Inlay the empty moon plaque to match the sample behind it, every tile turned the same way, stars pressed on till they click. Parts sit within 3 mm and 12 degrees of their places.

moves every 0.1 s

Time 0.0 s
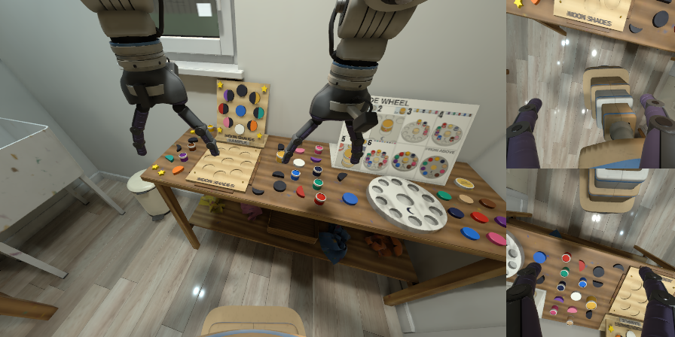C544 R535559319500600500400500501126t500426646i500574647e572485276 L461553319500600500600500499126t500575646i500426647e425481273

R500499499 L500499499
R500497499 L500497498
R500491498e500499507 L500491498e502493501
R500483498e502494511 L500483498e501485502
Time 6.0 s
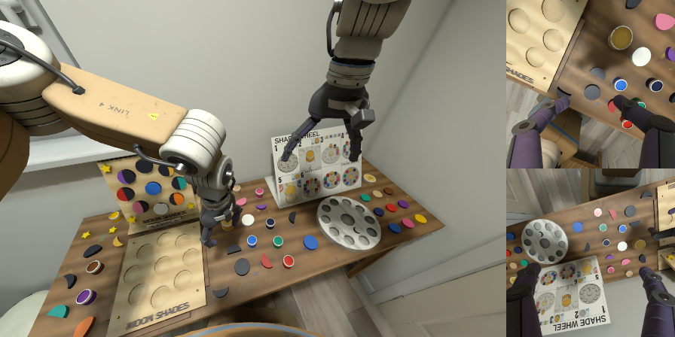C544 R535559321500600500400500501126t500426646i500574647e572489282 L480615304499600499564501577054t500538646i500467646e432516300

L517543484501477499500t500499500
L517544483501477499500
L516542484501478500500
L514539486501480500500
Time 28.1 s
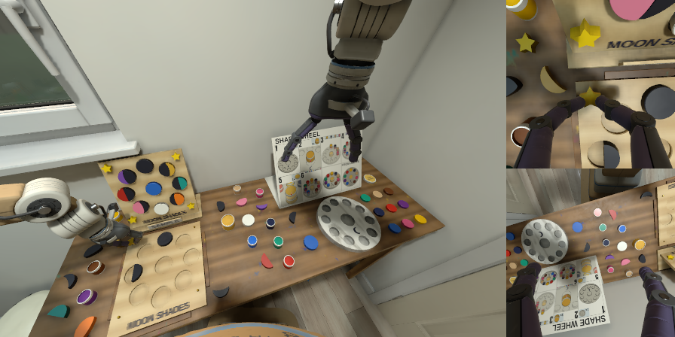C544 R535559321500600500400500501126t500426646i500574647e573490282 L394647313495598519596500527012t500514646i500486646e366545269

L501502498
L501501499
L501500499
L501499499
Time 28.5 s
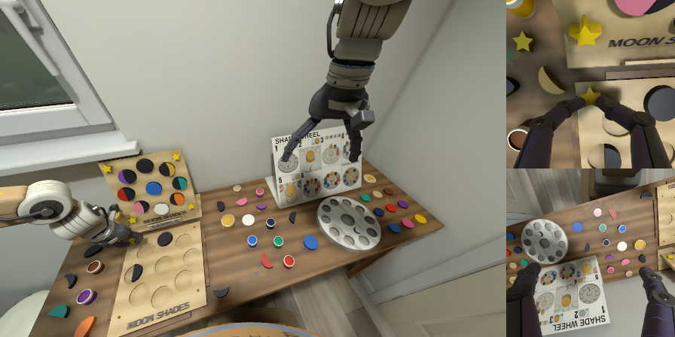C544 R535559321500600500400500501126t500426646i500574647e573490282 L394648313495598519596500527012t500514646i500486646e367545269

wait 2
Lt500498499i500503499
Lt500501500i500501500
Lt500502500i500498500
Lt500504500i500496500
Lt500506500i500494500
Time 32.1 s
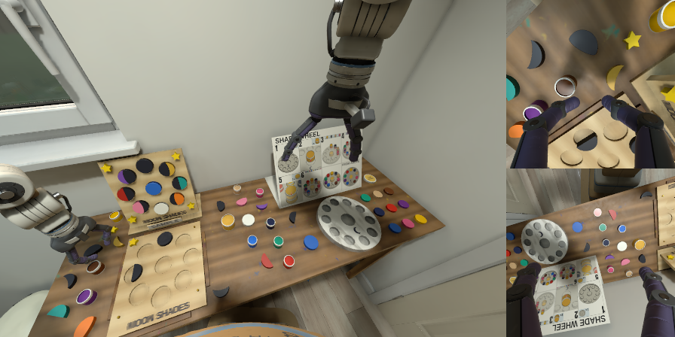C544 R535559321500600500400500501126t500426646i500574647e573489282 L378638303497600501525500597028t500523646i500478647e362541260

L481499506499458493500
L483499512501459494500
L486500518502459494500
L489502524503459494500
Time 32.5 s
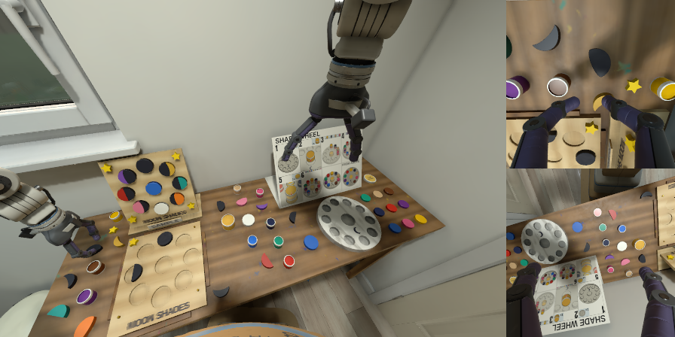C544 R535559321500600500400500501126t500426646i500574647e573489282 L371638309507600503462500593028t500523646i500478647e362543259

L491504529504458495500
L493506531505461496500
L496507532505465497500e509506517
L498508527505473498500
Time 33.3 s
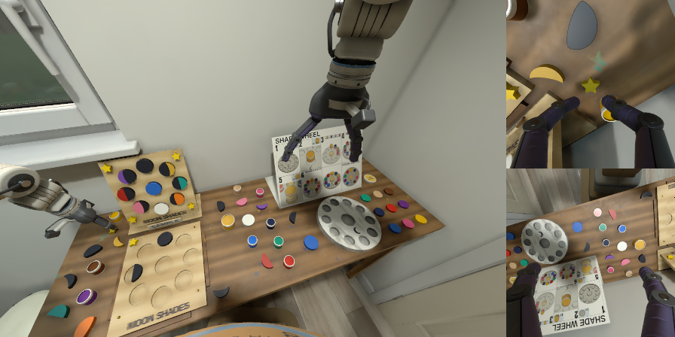C544 R535559321500600500400500501126t500426646i500574647e574489282 L367645328508598518409500542028t500523646i500478647e366548268

hold
hold
L500507498
L500515498500501500500
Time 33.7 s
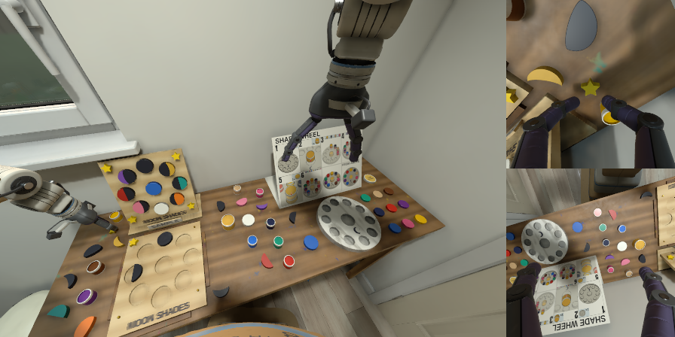C544 R535559321500600500400500501126t500426646i500574647e573489282 L367647328508598518409500542028t500523646i500478647e366549268

L500516499
L501512499t500494500i500506500
L501506498t500498499i500503499
Lt500495499i500508498
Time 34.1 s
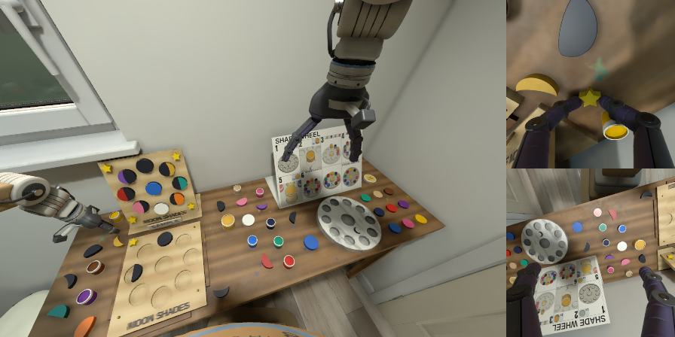C544 R535559321500600500400500501126t500426646i500574647e573489282 L367652328509598518410500543022t500520646i500481646e368552270

Lt500495500i500505500
Lt500497501
Lt500497501i500503501
Lt500495500i500499500
Lt500497498i500505498
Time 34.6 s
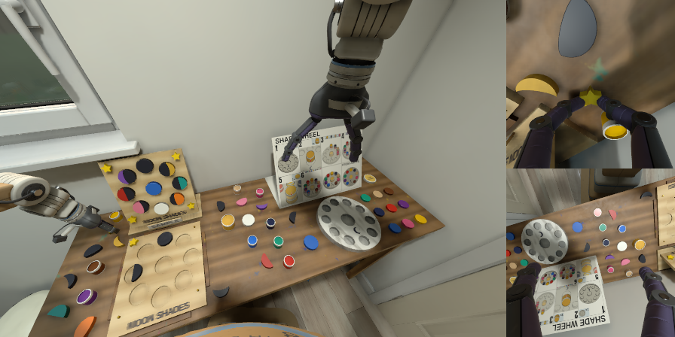C544 R535559321500600500400500501126t500426646i500574647e573489282 L366652328508598518410500543015t500516647i500485647e368552270

Lt500493497i500511496
Lt500491496i500518493
Li500516493
Lt500493497i500510496
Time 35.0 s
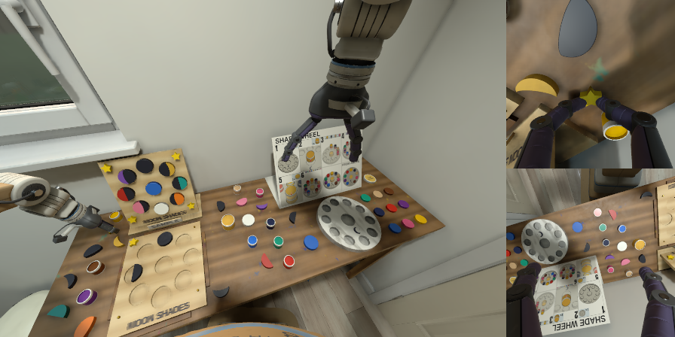C544 R535559321500600500400500501126t500426646i500574647e573489282 L366652328508598518410500543011t500515646i500487646e368552270

Lt500496498i500505498
hold
L501498499t500496499i500506498
L501493499
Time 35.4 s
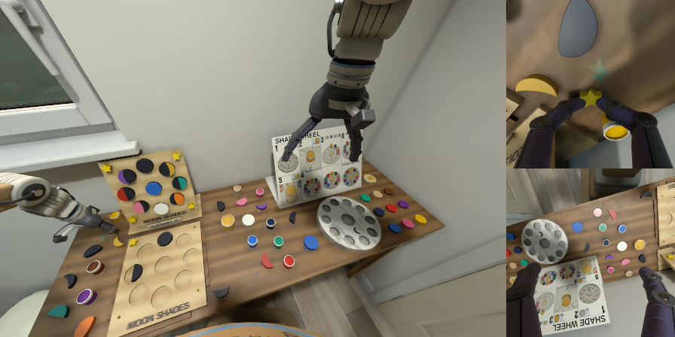C544 R535559321500600500400500501126t500426646i500574647e573489282 L366652328509598518410500543012t500515645i500486646e368552270

L502487498
L508477493
L517471485
L531473474500499500500t500495498
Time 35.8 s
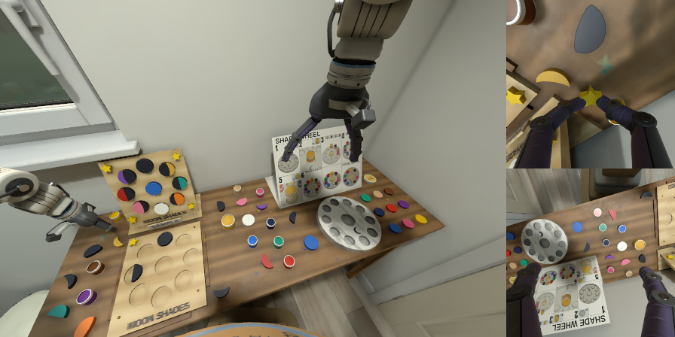C544 R535559321500600500400500501126t500426646i500574647e574489282 L370644325508598518410500543012t500515646i500486646e364547264

L544478467500498500500t500494498i500509497
L553486467500498500500t500493497i500510496
L560494471499498499500t500492497i500512495
L564498481499498499500t500491497i500513495e508500521
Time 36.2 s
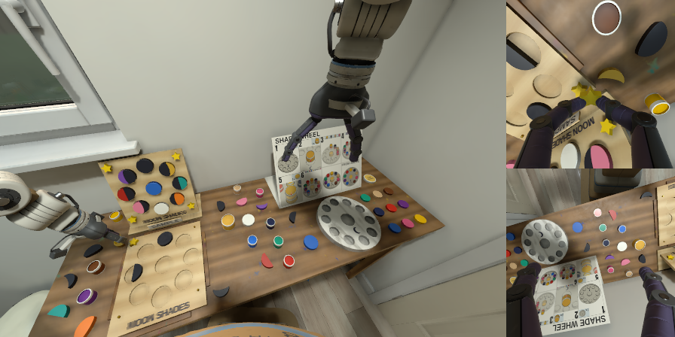C544 R535559321500600500400500501126t500426646i500574647e573490282 L391638312507598519408499540012t500515645i500487646e361546258

L567499491499498499500t500490496i500515494
L566499503499498499500
L565499513499497500500
L561500524500497500500
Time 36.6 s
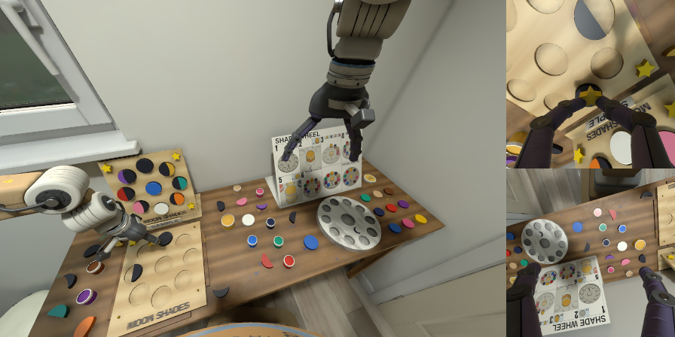C544 R535559321500600500400500501126t500426646i500574647e573489282 L420638313506598519407499536011t500514645i500487646e372547277

L556501531500498499500e549502548
L547504532e546504537
L537506529500499500500e538506526
L524507520
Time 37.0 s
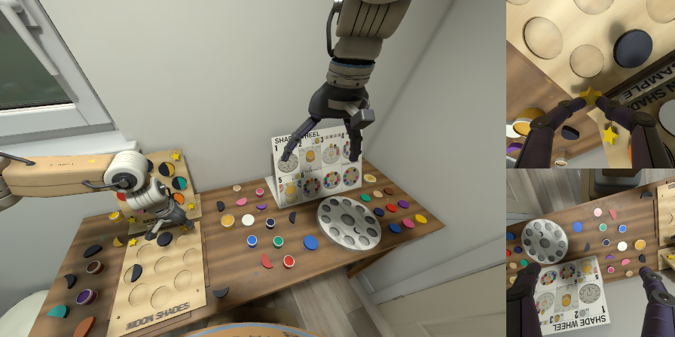C544 R535559321500600500400500501126t500426646i500574647e573489281 L440641326506598518406500534011t500514645i500487646e392549294

L512506511501499500500
L504503504t500492497i500512495
L501500500t500495498i500507497
Lt500496499i500506498
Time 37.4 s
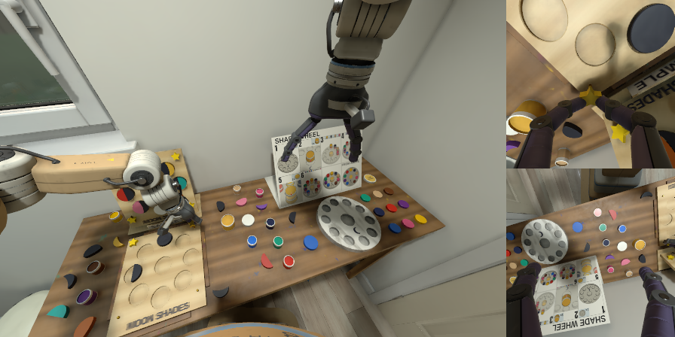C544 R535559321500600500400500501126t500426646i500574647e573489281 L443643330506598518406500533011t500514645i500487646e396551296

hold
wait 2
L500499499
L500499498
L500499498
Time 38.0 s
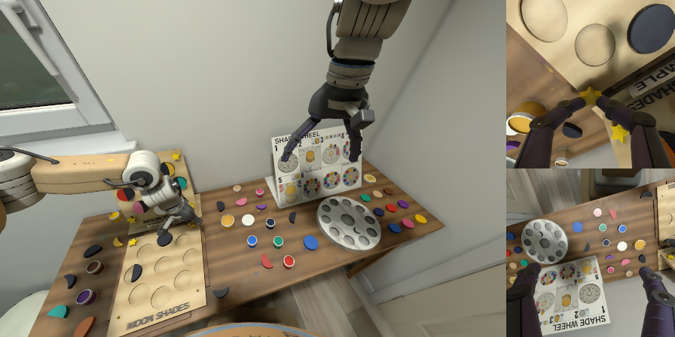C544 R535559321500600500400500501126t500426646i500574647e573489282 L443643329506598519406500533012t500515646i500486646e395551296

hold
hold
L501505500
L501511500
L501509499
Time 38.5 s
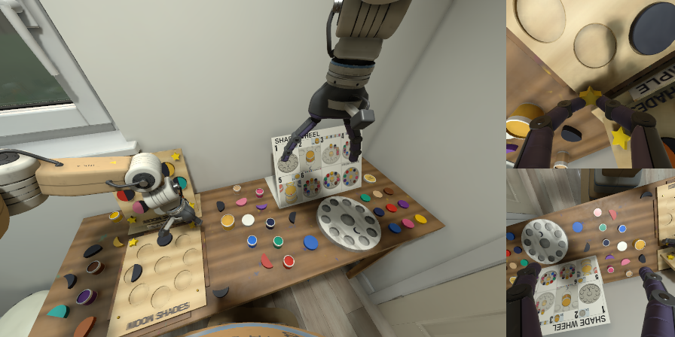C544 R535559321500600500400500501126t500426646i500574647e573489282 L443646330506598518406500533012t500515646i500486646e396553296

L501504499
L501502499
L501502499
hold
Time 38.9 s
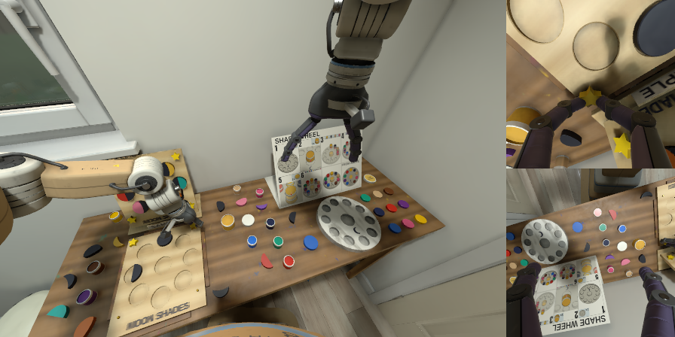C544 R535559321500600500400500501126t500426646i500574647e573489282 L443648330506598518406500533012t500515646i500486646e396554296

hold
hold
Lt500498499i500503499
Lt500501500i500501500
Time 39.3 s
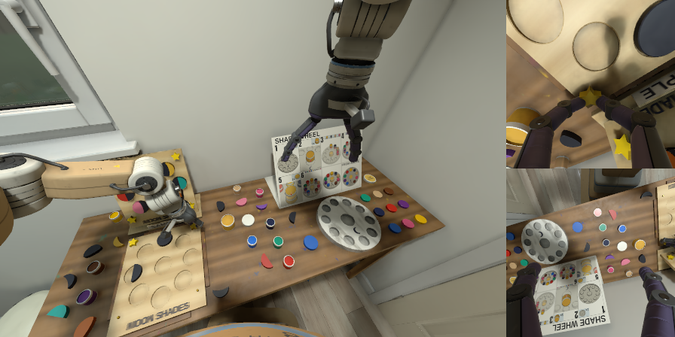C544 R535559321500600500400500501126t500426646i500574647e573489282 L443648330506598519406500533013t500515646i500486646e396554296

Lt500502500i500498500
Lt500504500i500496500
Lt500505500i500494500
hold
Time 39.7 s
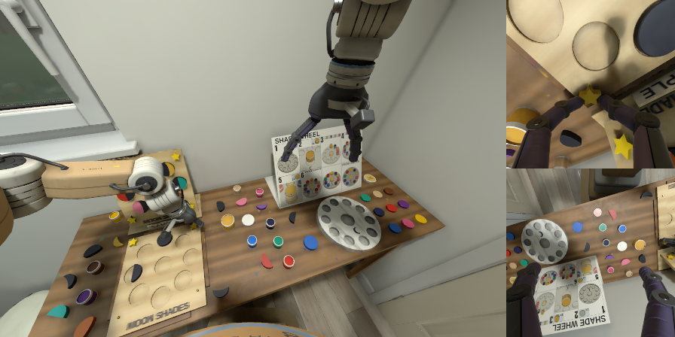C544 R535559321500600500400500501126t500426646i500574647e573489282 L443648330506598519406500533022t500520646i500481646e396554296

hold
hold
L501495498
L501489498
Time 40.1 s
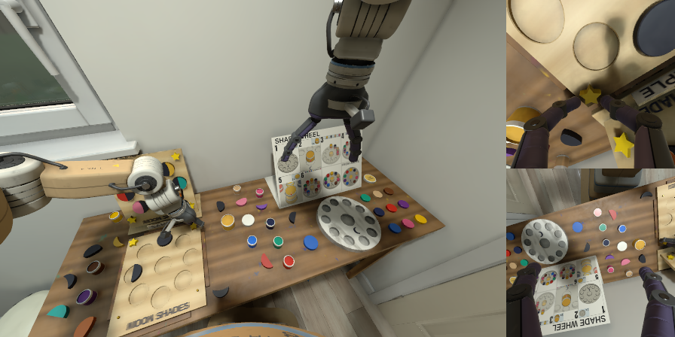C544 R535559321500600500400500501126t500426646i500574647e573489282 L443648330506598519406500533025t500521646i500479647e396554296

L505488496
L514493490
L516498489
L508501493
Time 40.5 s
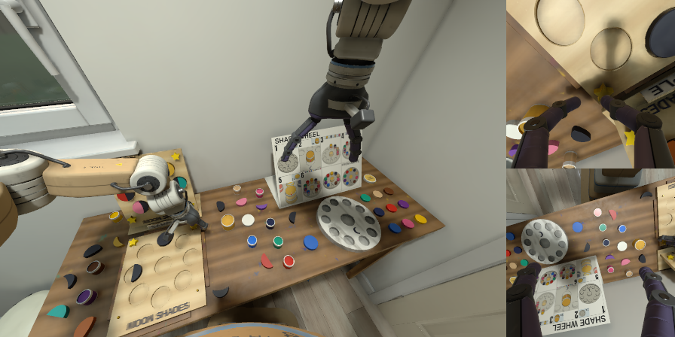C544 R535559321500600500400500501126t500426646i500574647e573489282 L448645327506598519406500533026t500521646i500479647e398553297

L502503498
L500506499
L500507499
L501509498
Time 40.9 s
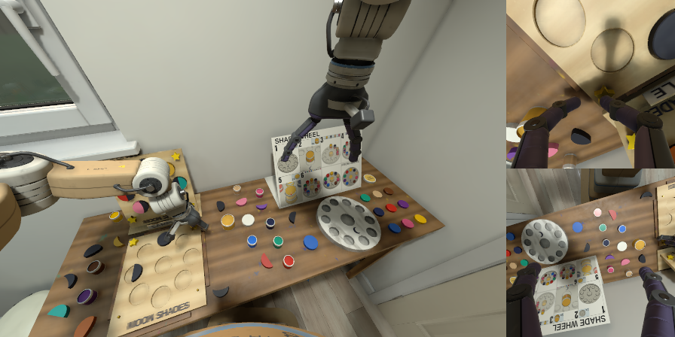C544 R535559321500600500400500501126t500426646i500574647e573490282 L448647327505598519406499533024t500520645i500479647e399554298

L501509498500501499500t500502501
hold
Lt500503502
Lt500503503
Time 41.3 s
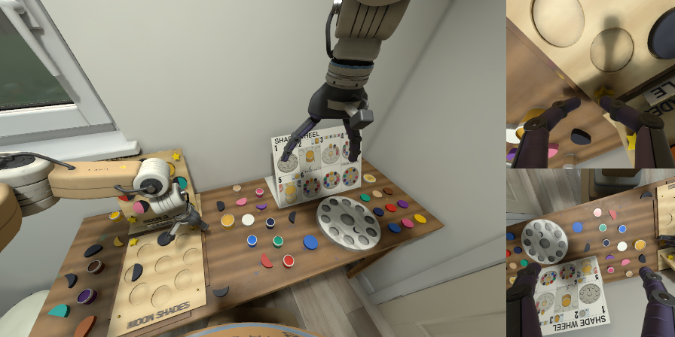C544 R535559322500600500400500501126t500426646i500574647e572490283 L448647328505598520406498533024t500520644i500479647e399555298

Lt500504504
L502503498
L502495498t500505504
L495487495499504498500t500519502i500487500
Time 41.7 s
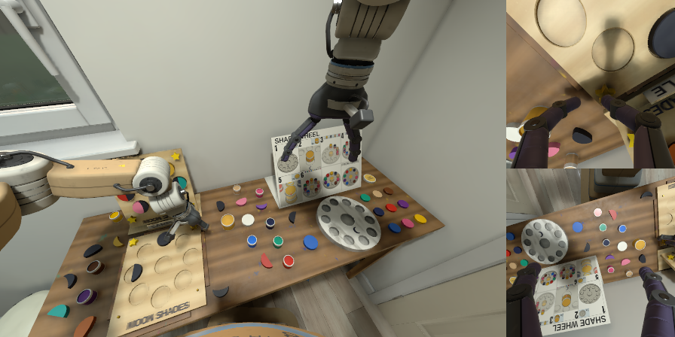C544 R535559322500600500400500501126t500426646i500574647e572490282 L448646327505598519406499534026t500522647i500479647e399554298

L484480489499512499500t500521500i500484500
L471480481498522500500t500512498
L457485476497531502500t500502498e459483475
L451492475497536502500t500497499e461485471
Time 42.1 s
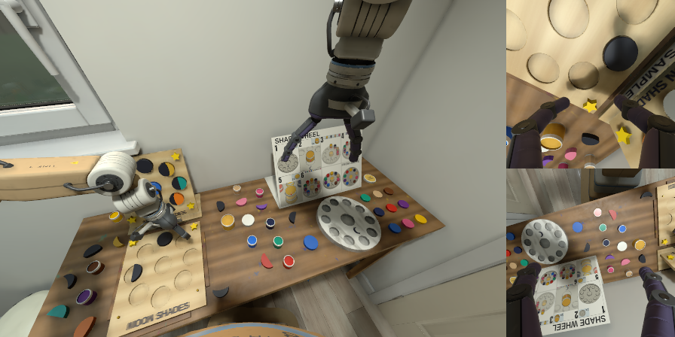C544 R535559321500600500400500501126t500426646i500574647e573489282 L433638318510599513425499566058t500539646i500464647e385547290

L447496476497539503500
L448498479497538503500
L447499481497538504500
L447499485499538504500
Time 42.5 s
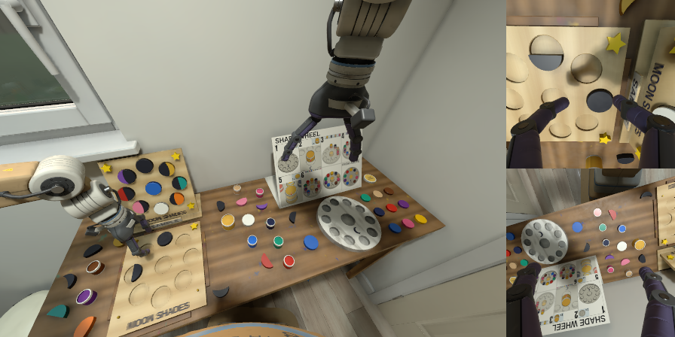C544 R535559321500600500400500501126t500426646i500574647e573489282 L410638310511599503473500596057t500537646i500463647e370543275

L447498488499539504500
L446498490500539504500
L446499493501538504500
L444500496501539505500
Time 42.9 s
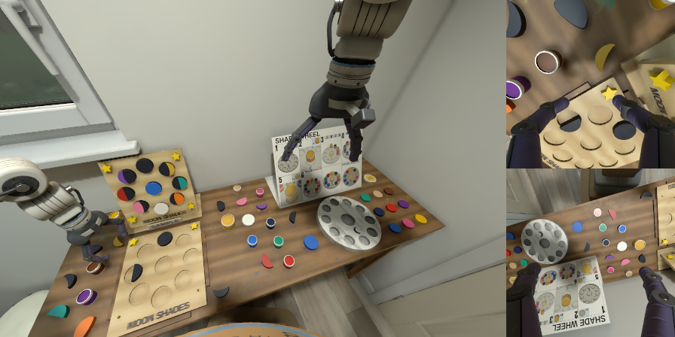C544 R535559321500600500400500501126t500426646i500574647e573489282 L385638306506600499531499595057t500537646i500463647e364542265

L443500499501540505500e497497492
L448504501502536504500e498498497
L455509503503530503500
L468511502502522503500
